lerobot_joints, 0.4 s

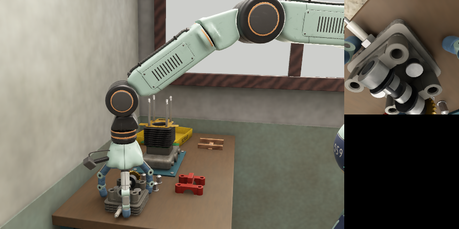R joints -8 72 48 -2 54 89, 650 94 20, -1 -1 -100, 17 -99 1, 114, tips 0 -65 147, 56 33 146, -56 33 147. Torso joints 299. Base. Camera 520 792 411, 2 -97 -25, -100 -3 1
{"j1.pos": -8.0, "j2.pos": 72.3, "j3.pos": 47.7, "j4.pos": -1.7, "j5.pos": 54.3, "j6.pos": 89.2, "grip.pos": 80, "thumb_x.pos": 0.0, "thumb_y.pos": -64.5, "thumb_z.pos": 146.9, "index_x.pos": 56.2, "index_y.pos": 32.5, "index_z.pos": 146.4, "middle_x.pos": -56.1, "middle_y.pos": 32.8, "middle_z.pos": 146.6, "t1.pos": 299.1, "forward.pos": 0.0, "left.pos": 0.0, "turn_left.pos": 0.0}

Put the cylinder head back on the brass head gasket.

{"j1.pos": -8.0, "j2.pos": 72.2, "j3.pos": 47.8, "j4.pos": -1.7, "j5.pos": 54.2, "j6.pos": 89.2, "grip.pos": 72, "thumb_x.pos": 0.0, "thumb_y.pos": -57.5, "thumb_z.pos": 146.9, "index_x.pos": 51.2, "index_y.pos": 29.5, "index_z.pos": 146.4, "middle_x.pos": -52.1, "middle_y.pos": 29.8, "middle_z.pos": 146.6, "t1.pos": 299.1, "forward.pos": 0.1, "left.pos": 0.0, "turn_left.pos": 0.0}
